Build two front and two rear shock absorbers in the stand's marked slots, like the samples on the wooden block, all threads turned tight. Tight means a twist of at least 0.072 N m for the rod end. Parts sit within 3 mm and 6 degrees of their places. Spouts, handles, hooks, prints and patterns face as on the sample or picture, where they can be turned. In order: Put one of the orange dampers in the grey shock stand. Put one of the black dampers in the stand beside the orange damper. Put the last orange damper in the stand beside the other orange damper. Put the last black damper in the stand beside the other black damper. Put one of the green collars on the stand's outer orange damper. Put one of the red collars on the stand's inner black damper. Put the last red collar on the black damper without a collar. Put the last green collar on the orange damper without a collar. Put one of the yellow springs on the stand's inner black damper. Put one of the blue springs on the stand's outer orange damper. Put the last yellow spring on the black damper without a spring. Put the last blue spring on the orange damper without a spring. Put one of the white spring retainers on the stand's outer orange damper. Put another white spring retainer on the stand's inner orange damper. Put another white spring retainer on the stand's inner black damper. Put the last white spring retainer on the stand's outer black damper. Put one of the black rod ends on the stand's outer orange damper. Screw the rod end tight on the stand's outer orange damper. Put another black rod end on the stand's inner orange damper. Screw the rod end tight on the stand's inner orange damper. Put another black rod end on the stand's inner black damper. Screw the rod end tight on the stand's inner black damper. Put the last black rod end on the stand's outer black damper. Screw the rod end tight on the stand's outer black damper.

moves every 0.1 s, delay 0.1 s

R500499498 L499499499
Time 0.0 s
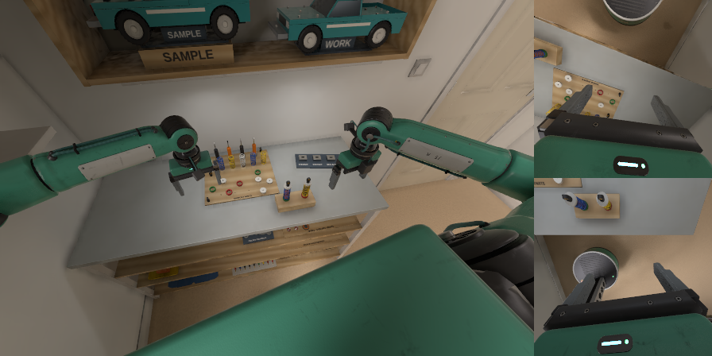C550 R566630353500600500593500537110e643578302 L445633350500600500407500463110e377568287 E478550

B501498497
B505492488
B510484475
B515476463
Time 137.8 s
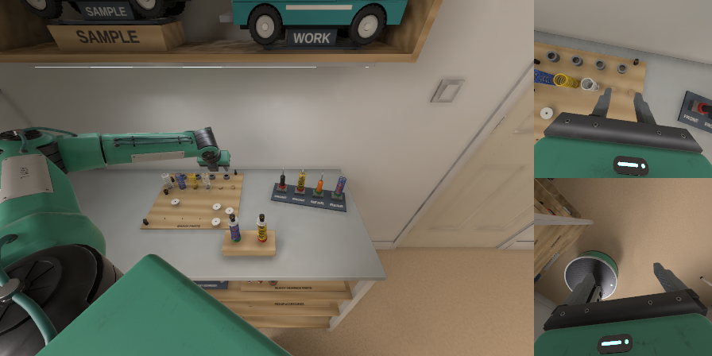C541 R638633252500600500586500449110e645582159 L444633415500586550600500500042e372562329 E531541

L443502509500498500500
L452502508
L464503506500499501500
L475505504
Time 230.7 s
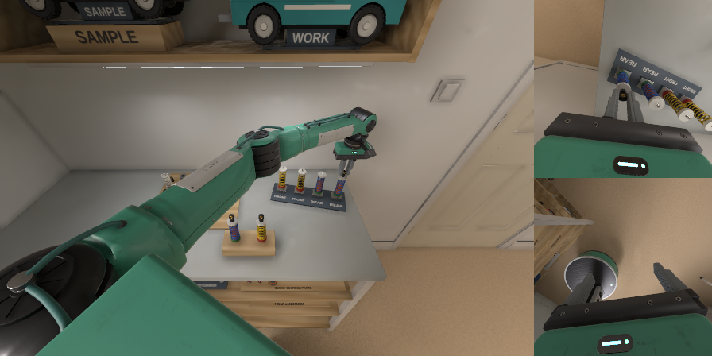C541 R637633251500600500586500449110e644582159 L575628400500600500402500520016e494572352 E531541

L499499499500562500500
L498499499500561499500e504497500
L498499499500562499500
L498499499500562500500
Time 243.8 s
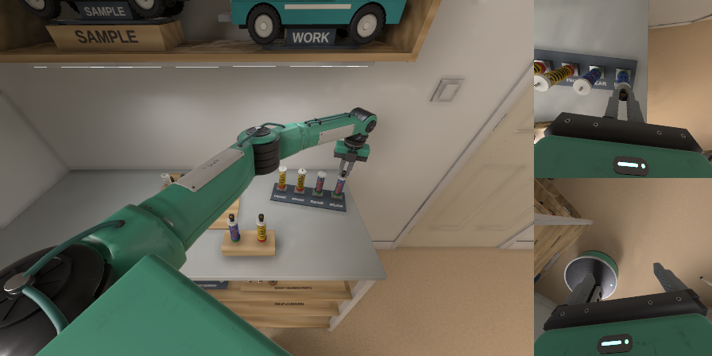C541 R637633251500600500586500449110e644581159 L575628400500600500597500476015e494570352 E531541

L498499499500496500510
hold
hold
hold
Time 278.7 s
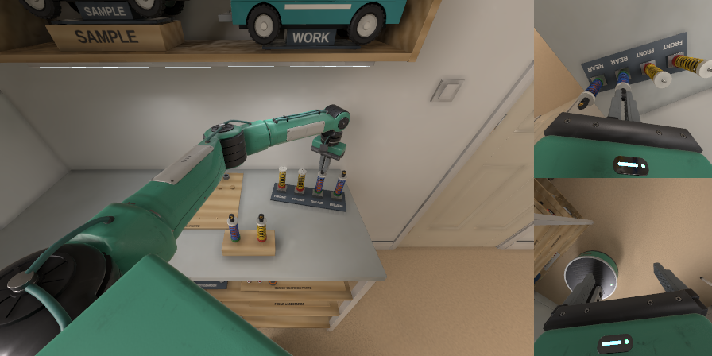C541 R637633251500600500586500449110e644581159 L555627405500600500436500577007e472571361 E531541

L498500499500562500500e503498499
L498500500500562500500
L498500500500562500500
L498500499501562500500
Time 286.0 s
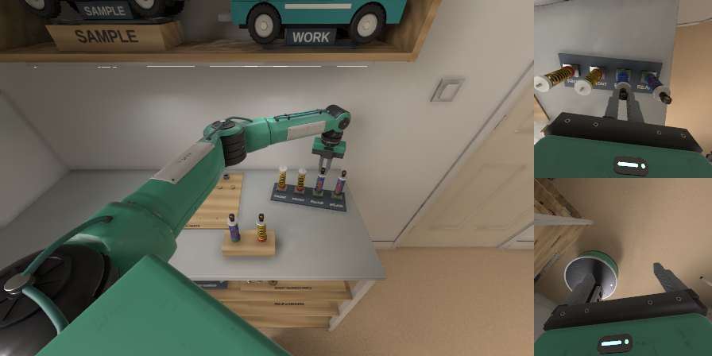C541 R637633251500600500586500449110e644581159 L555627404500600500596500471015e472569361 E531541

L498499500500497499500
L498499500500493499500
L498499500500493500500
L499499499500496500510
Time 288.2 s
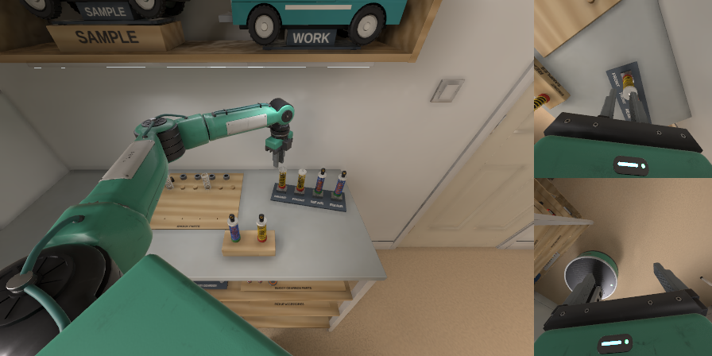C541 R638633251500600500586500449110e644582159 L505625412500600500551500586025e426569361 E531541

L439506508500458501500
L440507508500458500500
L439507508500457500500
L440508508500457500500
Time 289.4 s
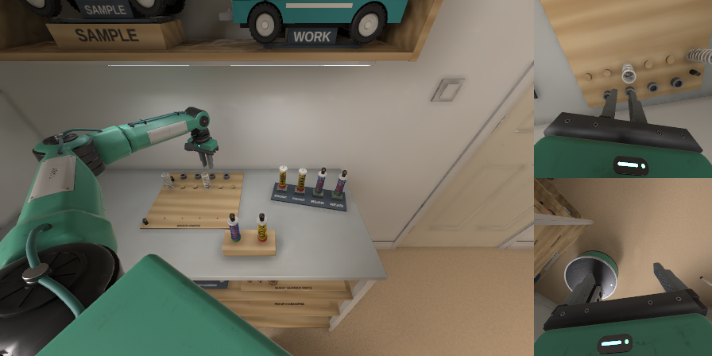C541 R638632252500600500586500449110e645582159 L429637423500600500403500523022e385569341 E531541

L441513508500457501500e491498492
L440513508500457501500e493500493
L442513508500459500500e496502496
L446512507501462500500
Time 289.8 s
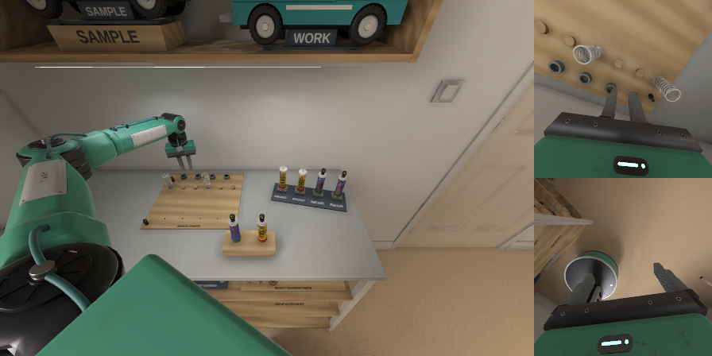C541 R638633252500600500586500449110e645582159 L404644426501600499408500461022e382570338 E531541

L451510506501465501500
L462510504500473501500
L474509503500481500500
L486509501500490500500
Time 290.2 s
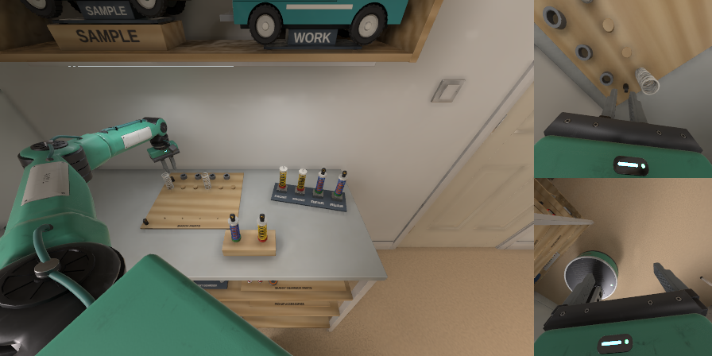C541 R638633252500600500586500449110e645582159 L388649429501600499431500427022e383572339 E531541

L495508500
L500506499501500501500
hold
L500500499
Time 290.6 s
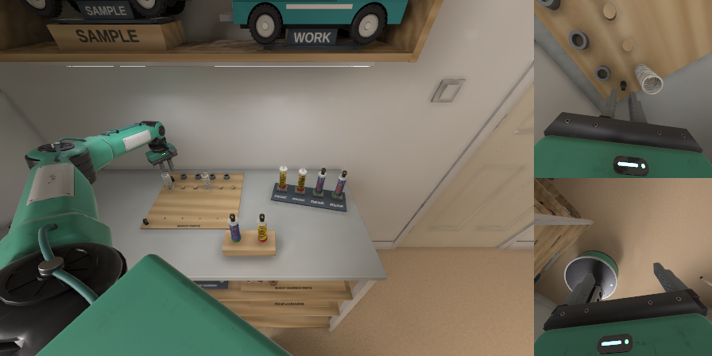C541 R638633252500600499586500449110e645582159 L386652429500600500434500425022e383573339 E531541

L500499499500500500500
hold
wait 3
L502498498
hold
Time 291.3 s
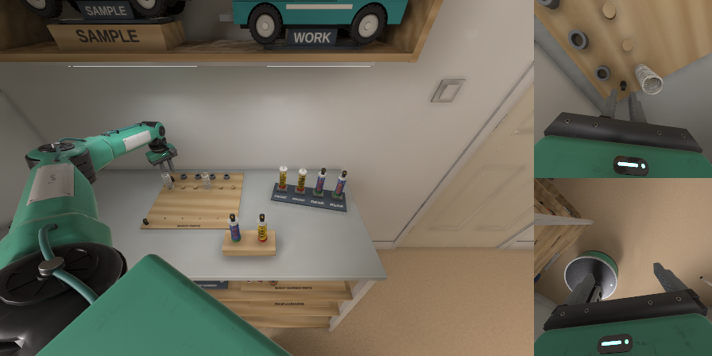C541 R638633252500600499586500449110e645582159 L386652429500600500434500425022e383573339 E531541

hold
hold
L502505498
L503512497500499500500
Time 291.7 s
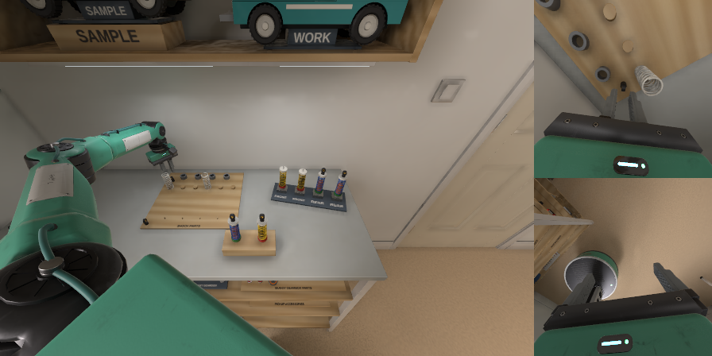C541 R638633252500600499586500449110e645582159 L387652429500600500434500425022e383573339 E531541

L503516497
L501516498
L500511498
L500505498
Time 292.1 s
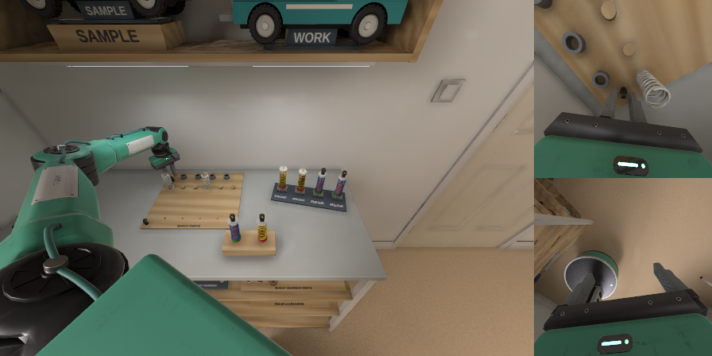C541 R638633252500600499586500449110e645582159 L388659428500600499434500425022e384575339 E531541

L500500499
hold
L500499499500500500478
L500499499
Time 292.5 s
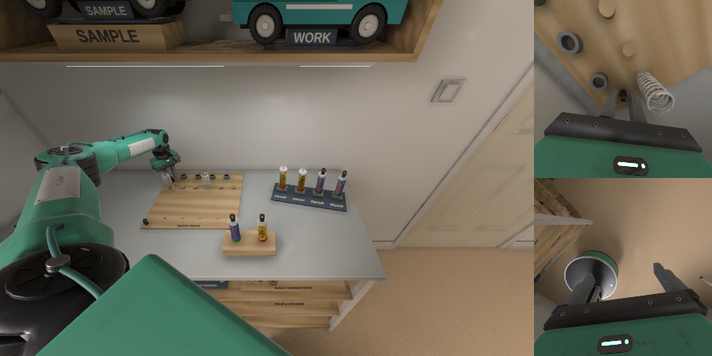C541 R638633252500600499586500449110e645582159 L387659428500600499434500425018e385576340 E531541

hold
hold
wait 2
L500491499
L501482499
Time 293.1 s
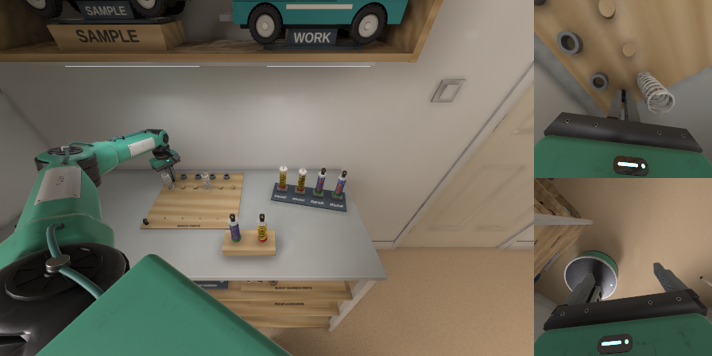C541 R638633252500600499586500449110e645582159 L387659428500600499434499425007e384575339 E531541

L506471498501503500500
L515466496500506500500
L530466495500512500500
L545470493500518499500e498489500
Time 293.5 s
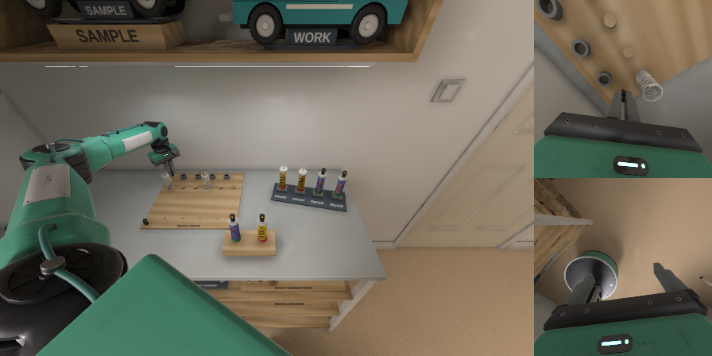C541 R638633252500600499586500449110e645582159 L392648428500600500430500429007e381571337 E531541

L555473492500523500500
L559475491499526500500
L562477491499526500500
L561478491500526499500
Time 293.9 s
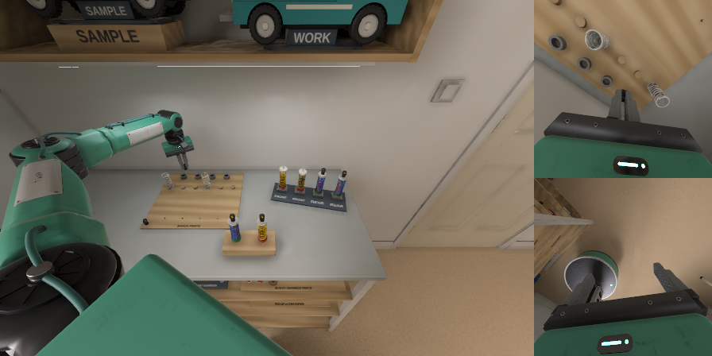C541 R638633252500600499586500449110e645582159 L415637425500600500410500457007e383568339 E531541

L561478490500526499500
L561478490500526500500e519497515
L563480491500526500500e524497518
L563482491499527500500e528497520
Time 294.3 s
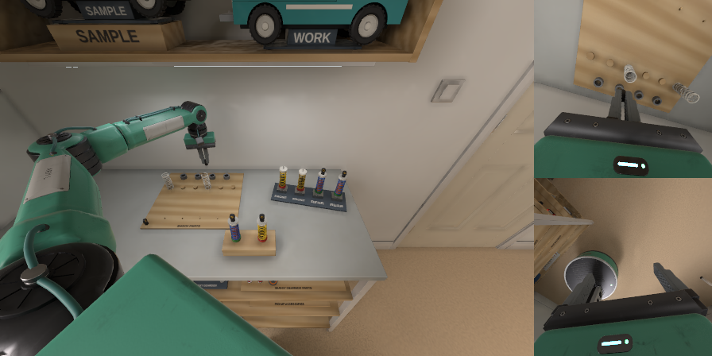C541 R638633252500600499586500449110e645582159 L441628421500600500400500493007e390568345 E531541

L563485491499527500500
L563486491500527499500
L563488490500527499500
L564490490500527500500
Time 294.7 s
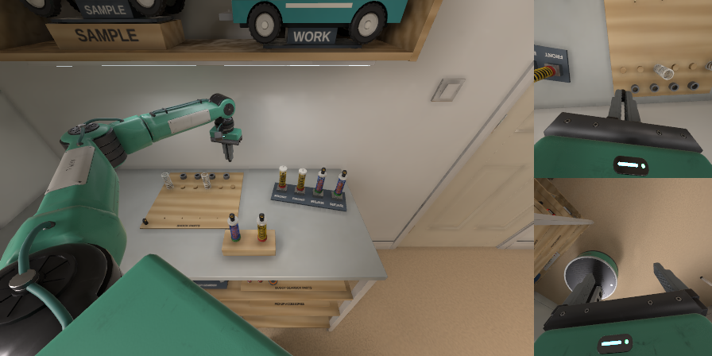C541 R638632251500600499586500449110e645582159 L467622418500600500405500533007e403567353 E531541

L564492490500527500500
L564493491500527499500e547498518
L564495491500527499500e549496516
L564496490500527500500
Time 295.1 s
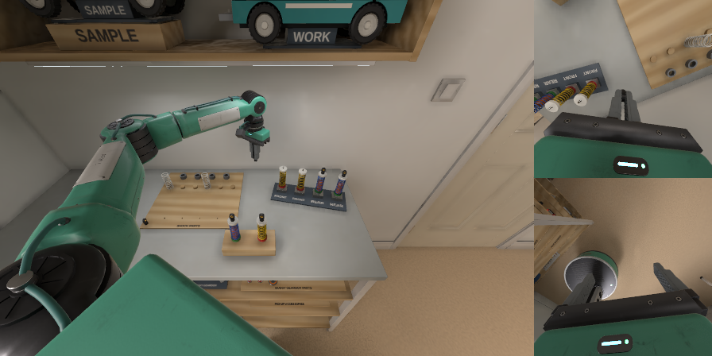C541 R638633251500600499586500449110e644582159 L495619414500600499426500567007e422567360 E531541

L564498490501527500500
L562498491501527499500
L556498491500524499500
L548498492500521500500
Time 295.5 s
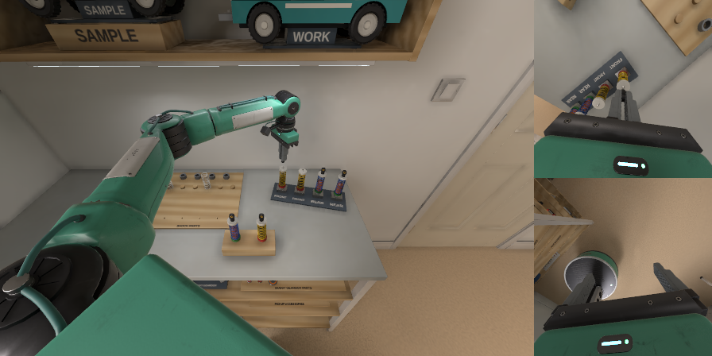C541 R638632251500600499586500449110e644581159 L521618411500600500457500590007e443567364 E531541

L536501494500516500500e537497500
L524504496500511499500
L511506498
L503507499501502499500
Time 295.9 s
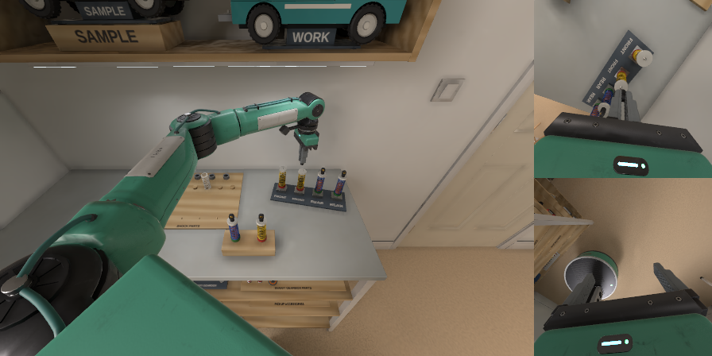C541 R637633251500600500586500449110e644581159 L536619408500600499477501597007e453567364 E531541

L499505500
L499503500500500500500
hold
hold
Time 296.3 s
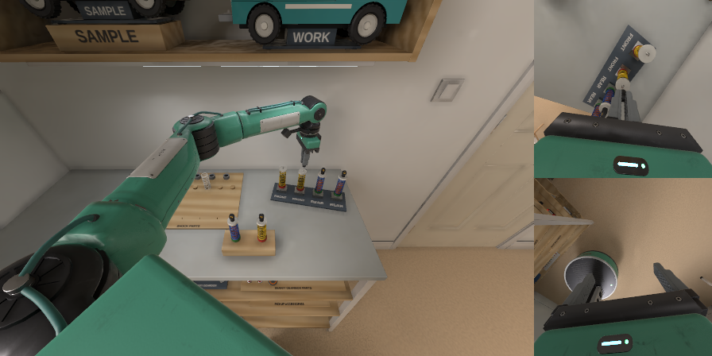C541 R638633251500600500586500449110e644581159 L536622409500600500478500598007e454568364 E531541

L498499499
hold
hold
hold
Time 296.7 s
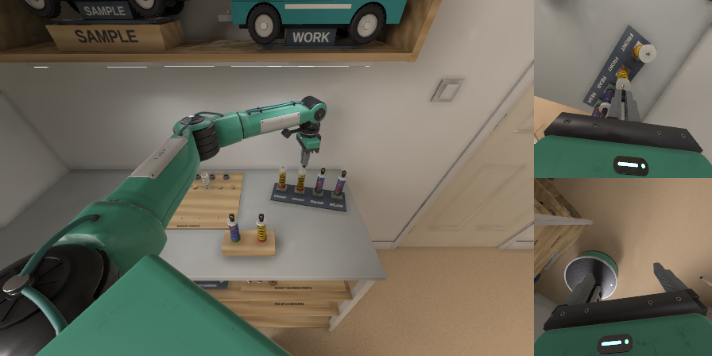C541 R638633251500600500586500449110e644581159 L536622408500600500478500597007e454568364 E531541

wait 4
L498500500
L497500500
hold
hold
hold
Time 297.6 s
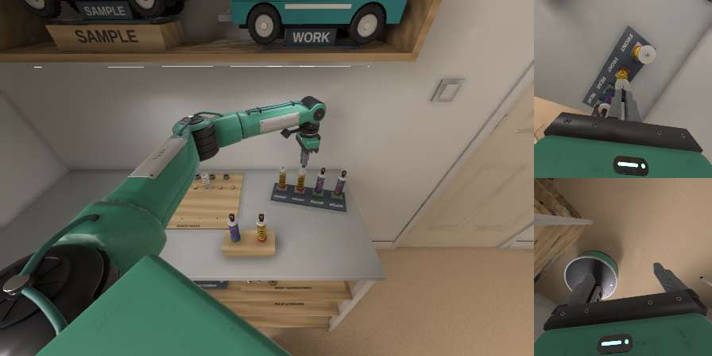C541 R638633251500600500586500449110e644581159 L536622409500600500478500597007e454568364 E531541

L498499499
L496499498
L496500498
L497502499
L499504499
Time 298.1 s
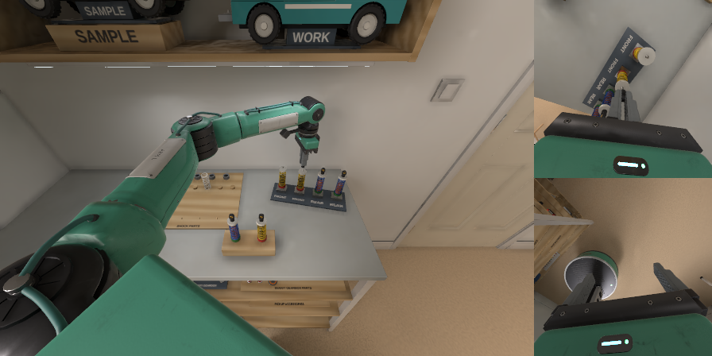C541 R638633251500600500586500449110e644581159 L535622408500600500478500597007e453568364 E531541

L499504499
L499504499
L499504500
L499504500
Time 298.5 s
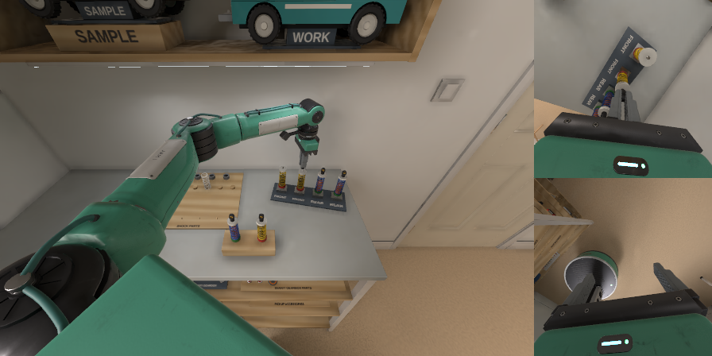C541 R638633251500600500586500449110e644581159 L535624408500600500478500597007e453569364 E531541

L499504500
L498504499
L498499499
hold
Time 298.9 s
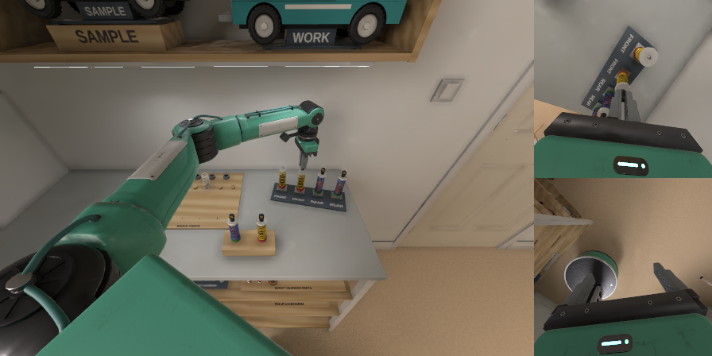C541 R638633251500600500586500449110e644581159 L535626408500600500478500597007e453570364 E531541

hold
hold
hold
L499499500
hold
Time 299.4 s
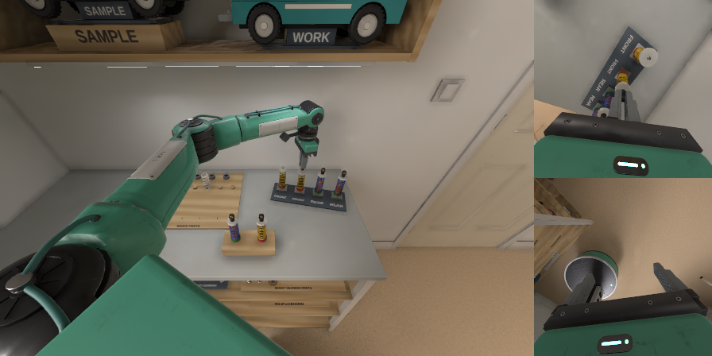C541 R638633251500600500586500449110e644581159 L535625408500600500478500597007e453570364 E531541

L499501499
L498503499500501500500
L498504500
L499503500
L499502499
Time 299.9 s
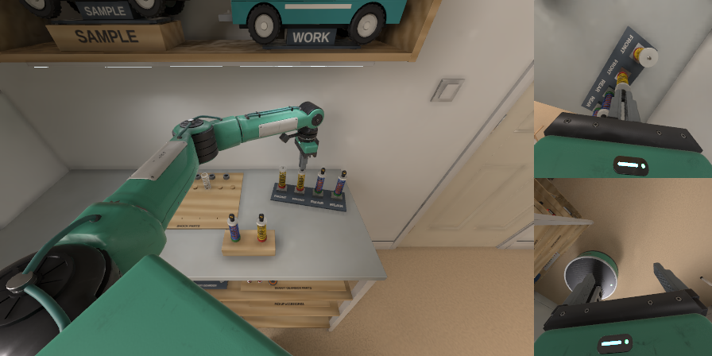C541 R638633251500600500586500449110e644581159 L535626408500600500479500598007e453570364 E531541

hold
hold
hold
L498500500500515500500
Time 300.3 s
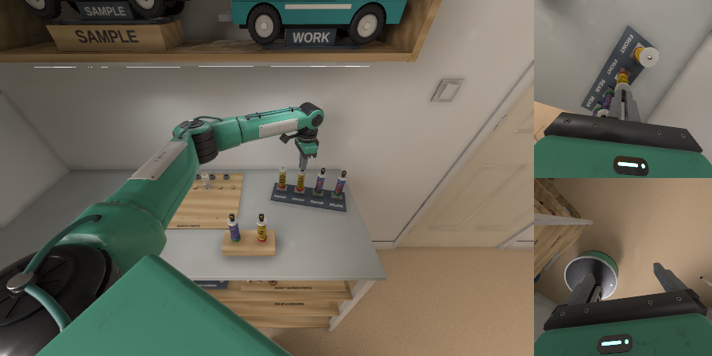C541 R638633251500600500586500449110e644581159 L535627408500600500479500598007e453571364 E531541

L499500500500532500500
L499500500500547500500
L499500499500556500500e503498500
L499500499500561500500
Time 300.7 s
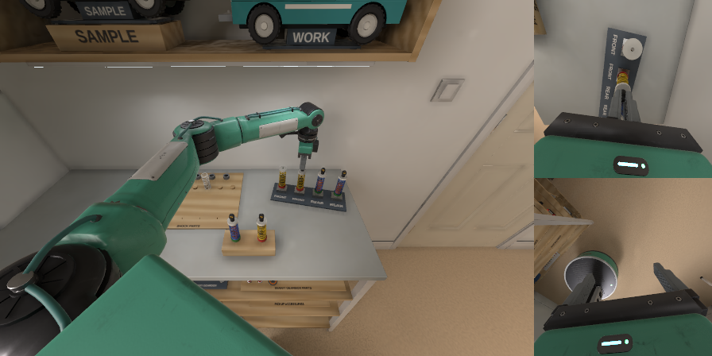C541 R638633251500600500586500449110e644581159 L535627409500600500540500592007e453570364 E531541

L499500499499561500500
L499500499499562500500e504498500
L499500499499561500500
L498500499499556500500
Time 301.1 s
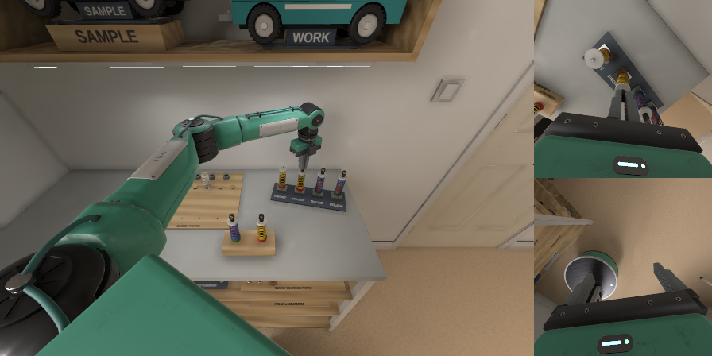C541 R638633251500600500586500449110e644581159 L535627409500600501596500527007e453569364 E531541

L498500499499547500500
L498500499499535500500
L498500499499524500518e504498500
L498500499499512501500
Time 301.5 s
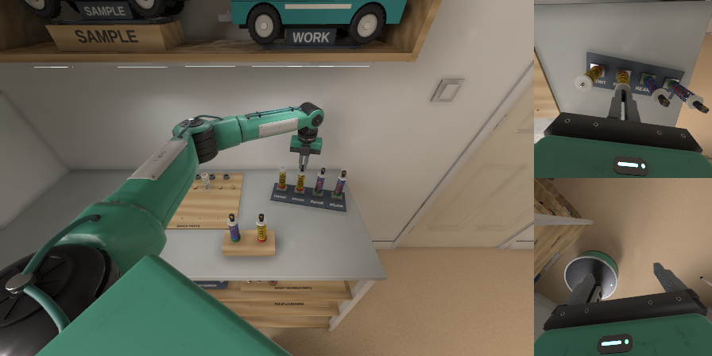C541 R638633251500600500586500449110e644581159 L535627409500600500596500473015e453569364 E531541

hold
L499499500500500500500
hold
hold
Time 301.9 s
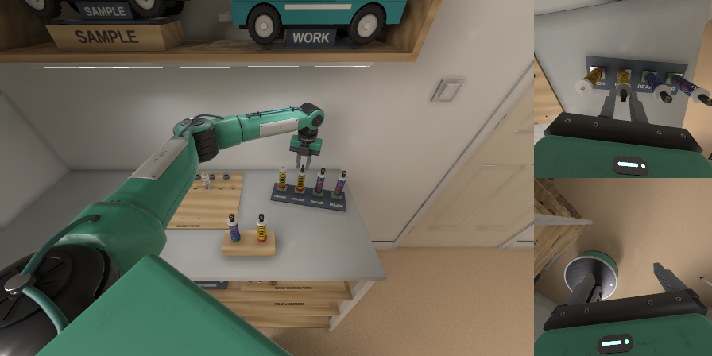C541 R638633251500600500586500449110e644581159 L535627409500600500595500470025e453569364 E531541

L499499499500500500500
hold
hold
L499499500500475500500
L499499500500450500500
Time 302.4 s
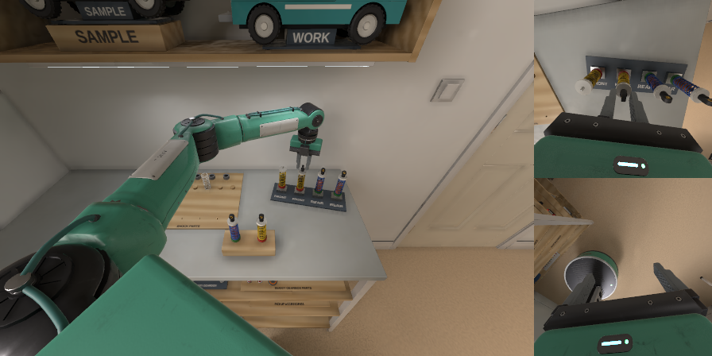C541 R638633251500600500586500449110e644581159 L535627409500600500599500483025e453569364 E531541

L498499499500440500500e502501500
L498499499500438500500
L498498499500438500500
L499499499500438500500e504503500
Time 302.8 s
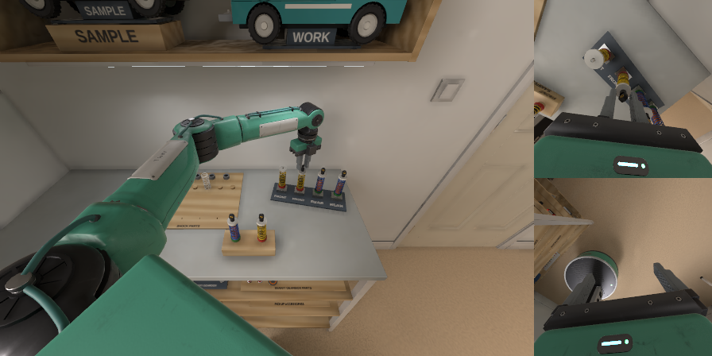C541 R638633251500600500586500449110e644581159 L535627409500600500576500565025e453570364 E531541

L499499500500438500500
L499500500500439500500e504501500
L499500499500438500500
L499499499500438500500
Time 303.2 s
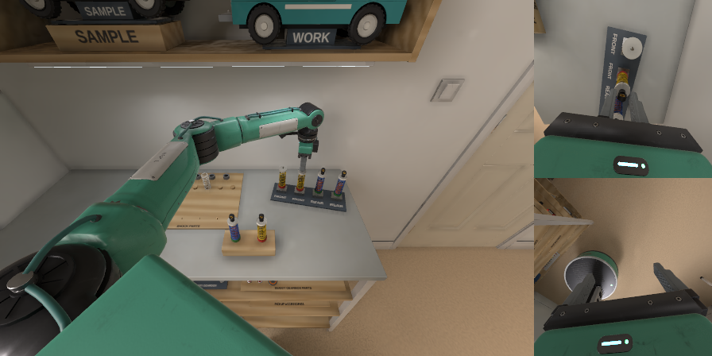C541 R638633251500600500586500449110e644581159 L536627409500600500496500600025e453571363 E531541

L498499499500439500500e503502500
L499499499500438500500
L499499500500438500500
L499500499500438500500e505503500
